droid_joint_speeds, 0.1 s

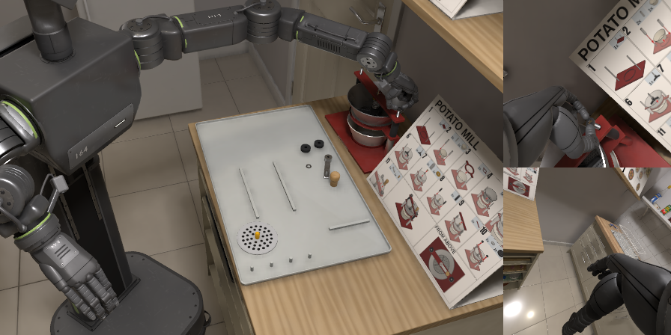R joints 142 87 -119 137 80 -80 51, 401 -299 318, 0 0 -100, 100 0 0, 81, tips 13 -10 103, 18 89 104, 3 90 105, -11 90 102, -24 88 86. L joints 88 63 -92 59 65 -58 46, 607 575 191, 0 0 -100, -74 -67 0, 5, tips 14 -26 91, 15 -49 92, 5 -38 53, -8 -35 48, -18 -34 44. Torso joints 773. Base. Camera 848 -521 1012, -38 60 -70, 84 54 0

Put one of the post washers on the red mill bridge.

[0.00, 0.00, 0.00, 0.00, 0.00, 0.00, 0.00, 0.00, 0.000, 0.000, 0.000, 0.000, 0.000, 0.000, 0.000, 0.000, 0.000, 0.000, 0.000, 0.000, 0.000, 0.000, 0.000, -0.05, -0.01, 0.00, -0.01, -0.01, 0.05, 0.02, 1.00, 0.000, 0.000, 0.000, 0.000, 0.000, 0.000, 0.000, 0.000, 0.000, 0.000, 0.000, 0.000, 0.000, 0.000, 0.000, 0.000, 0.000, 0.000, 0.00]
